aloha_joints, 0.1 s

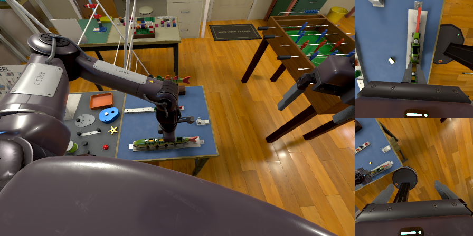R joints -17 139 44 121 -75 47 154, 386 -219 1229, 0 0 -100, 0 -100 0, 110. L joints 86 38 -114 116 -68 -14 -83, 357 133 887, 0 0 -100, -93 -36 0, 10. Torso joints 804. Base. Head 18 59. Camera 120 20 1500, 49 16 -86, 30 -95 0
[1.501, 0.658, -1.985, 2.030, -1.182, -0.248, -1.441, 0.09, -0.295, 2.418, 0.767, 2.115, -1.312, 0.821, 2.689, 1.00, 0.804, 0.000, 0.000, 0.000, 0.307, 1.028]

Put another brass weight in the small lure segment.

[1.490, 0.656, -1.992, 2.020, -1.170, -0.258, -1.450, 0.06, -0.295, 2.417, 0.767, 2.115, -1.312, 0.821, 2.690, 1.00, 0.804, 0.000, 0.000, 0.000, 0.307, 1.028]
